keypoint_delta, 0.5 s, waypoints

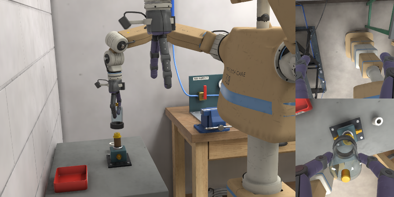R -147 376 1478, -1 100 0, 17 1 99, 42, tips 0 -29 145, 0 30 146. L 24 123 802, 0 100 0, -18 0 98, 126, tips 0 75 146, 0 -74 147. Base. Camera 1457, -1 21 98, 100 4 0

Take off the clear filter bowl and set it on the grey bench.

R539512429467500546535500456t500534485i500451474 L500500499500500500500500500 B500500500
